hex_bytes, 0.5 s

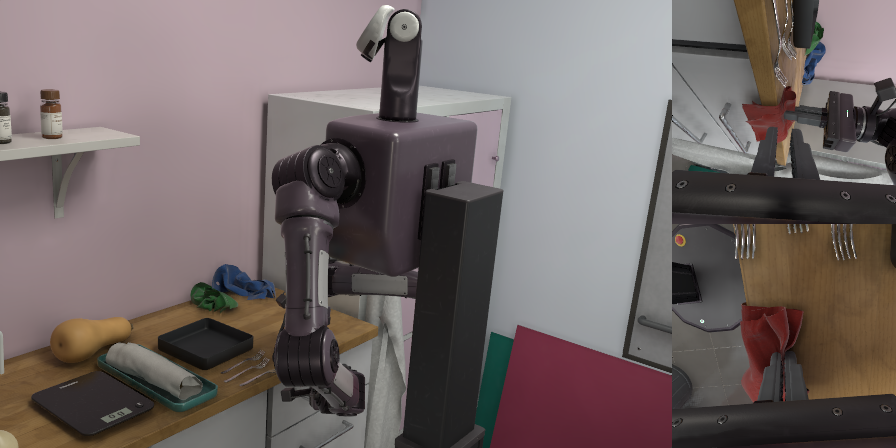R -28 813 1700, -1 100 -2, -77 1 64, 3. L -10 795 1542, -25 21 94, -5 -98 20, 14. Base. Camera 1708, 2 27 96, 100 -6 0

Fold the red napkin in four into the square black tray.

8007CF8007F08007FCFFF800800800800800800DFF800800800
